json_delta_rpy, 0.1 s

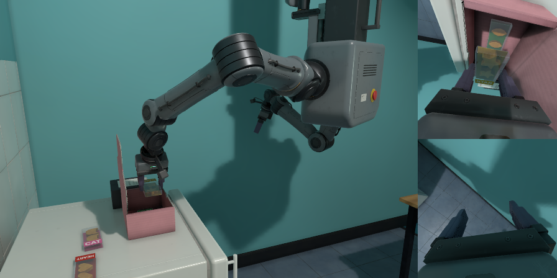R 579 -331 1019, 46 -8 -89, 39 -88 28, 94. L 378 569 983, 41 -21 -89, 45 90 0, 53. Camera -428 1124 1355, 68 -70 -22, -72 -69 -2

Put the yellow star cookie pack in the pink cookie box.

{"right": {"position": {"x": 0.0, "y": -0.1, "z": 0.0}}, "left": {"position": {"x": 0.1, "y": 0.1, "z": -0.7}, "grip": 0.50}}
